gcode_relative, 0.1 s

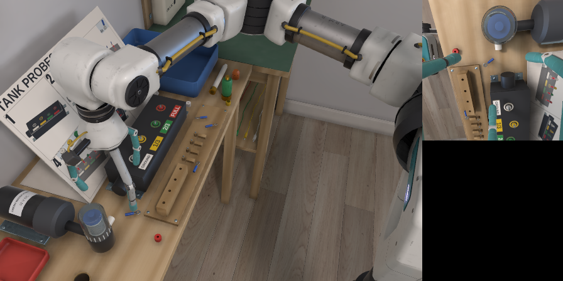R 568 76 120, 0 0 -100, 88 -47 0, 120, tips 0 -65 200, 59 34 200, -58 33 199. Base. Camera 204 397 741, 29 -61 -73, -90 -44 1

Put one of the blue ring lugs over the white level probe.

G91 G1 X-0.4 Y-0.5 Z-0.1 A-0.3 B0.1 C6.8 S100.3
M100 (thumb) 0.0 3.9 0.0
M100 (index) -3.1 -1.8 0.0
M100 (middle) 3.1 -1.8 0.0
